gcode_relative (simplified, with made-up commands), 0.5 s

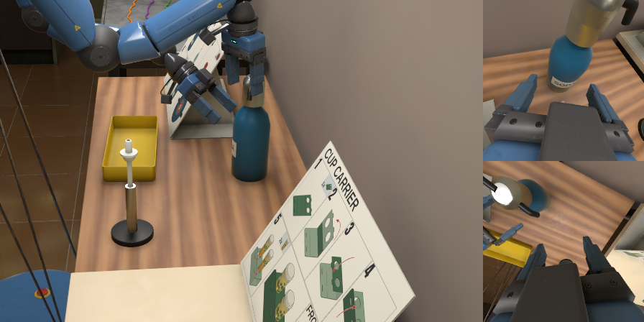R 586 -241 309, 9 2 -100, 41 -91 2, 70. L 588 -60 158, 60 -55 -58, -62 -78 9, 94. Base. Camera 154 -1592 894, 27 83 -48, 96 -28 4

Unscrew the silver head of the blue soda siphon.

T1 G91 G1 X44.4 Y87.6 Z1.9 A-1.3 B3.9 C9.3 S70.0
T2 G91 G1 X11.8 Y-5.5 Z-19.5 A-4.4 B-11.4 C-6.9 S94.0
